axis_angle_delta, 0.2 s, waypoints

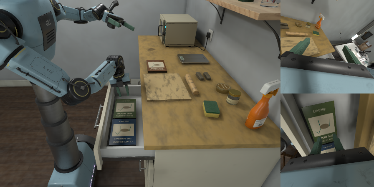R 409 68 885, 18 2 -98, 98 4 18, 36. L 428 172 1241, 71 -66 -23, -58 -74 34, 110. Camera 479 -819 1477, 2 83 -55, 100 -3 0

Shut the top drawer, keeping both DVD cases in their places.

right position: -2.7 -2.0 3.3; rotation: 0.49 -0.83 0.28 5.5
left position: 0.0 0.0 0.0
